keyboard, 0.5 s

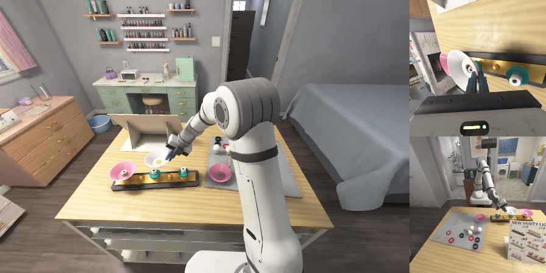R -173 544 505, -60 79 -6, 79 61 4, 4. Base. Camera 1514, 0 63 78, 100 0 0

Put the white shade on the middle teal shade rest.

> a31 r2 w2 x4
